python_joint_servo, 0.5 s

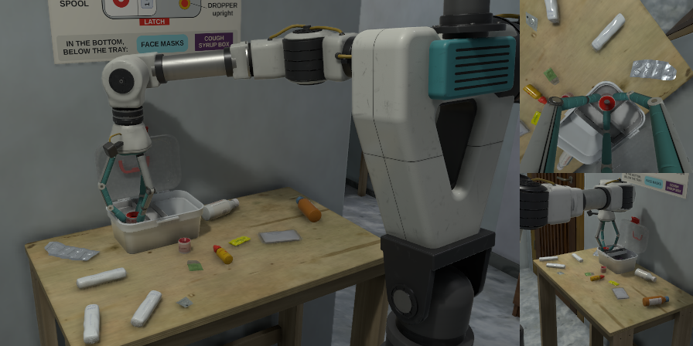R joints 93 -11 -96 45 -90 83 -137, 599 217 78, 0 0 -100, 97 24 0, 28, tips 0 -19 199, 18 11 199, -18 11 199. Torso joints 250. Base. Camera -397 578 558, 78 -53 -35, -55 -83 3
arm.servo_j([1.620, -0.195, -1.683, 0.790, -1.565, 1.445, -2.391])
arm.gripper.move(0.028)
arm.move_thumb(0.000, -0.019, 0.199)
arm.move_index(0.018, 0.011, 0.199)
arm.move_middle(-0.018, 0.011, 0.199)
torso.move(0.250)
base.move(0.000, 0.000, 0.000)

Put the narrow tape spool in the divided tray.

arm.servo_j([1.618, -0.193, -1.684, 0.795, -1.566, 1.442, -2.387])
arm.gripper.move(0.013)
arm.move_thumb(0.000, -0.009, 0.196)
arm.move_index(0.004, 0.003, 0.194)
arm.move_middle(-0.003, 0.004, 0.194)
